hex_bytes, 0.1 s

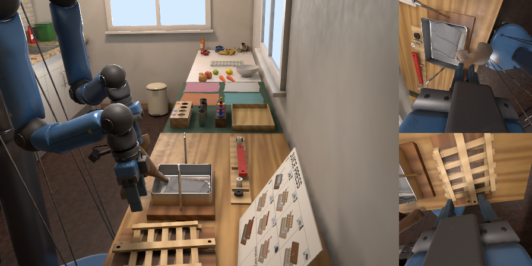R -170 516 777, 14 99 -1, -2 0 -100, 59. L -219 484 1070, 25 97 -5, -97 25 3, 12. Base. Camera 709, -1 40 92, 100 3 0

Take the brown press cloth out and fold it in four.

8008008008008008005FA80081B82E7E97E7807EE7800800800
